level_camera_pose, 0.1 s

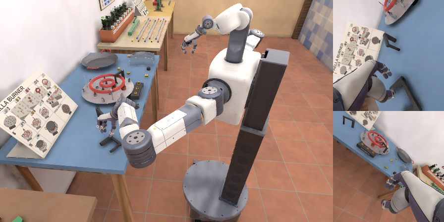R 152 600 1401, 0 100 0, -99 0 13, 34, tips 15 22 124, 24 71 125, 6 71 125, -10 40 66, -22 40 60. L -308 763 775, -23 93 -30, 79 0 -62, 36, tips 15 -22 124, 24 -73 125, 6 -73 125, -10 -40 66, -21 -40 60. Base. Camera 819, 0 63 78, 100 1 0
R538650600500600500401500513034t500500500i500500500m500500500r500500500l500500500 L423691444477593470579500438036t500500500i500500500m500500500r500500500l500500500 B500500500

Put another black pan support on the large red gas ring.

Ri500501500m500501500 L422696443476593471578501438038t500502500i500499500l500501500
